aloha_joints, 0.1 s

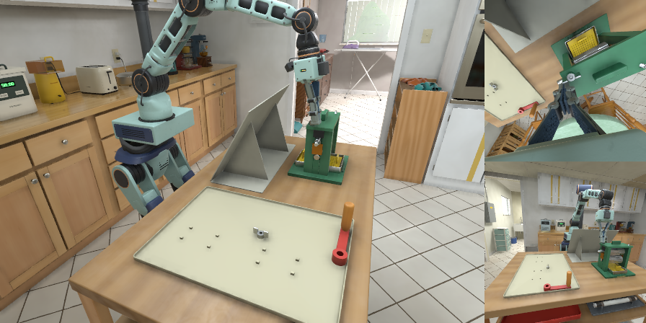R joints 2 38 4 69 -6 62 16, 680 -12 216, 20 -5 -98, 22 98 -1, 0. Torso joints 382. Base. Camera 825 -870 487, -38 81 -44, 91 41 -3
[0.031, 0.669, 0.063, 1.198, -0.108, 1.076, 0.273, 0.00, 0.382, 0.000, 0.000, 0.000]

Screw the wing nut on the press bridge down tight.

[0.005, 0.706, 0.062, 1.133, -0.111, 1.104, 0.295, 0.29, 0.382, 0.000, 0.000, 0.000]
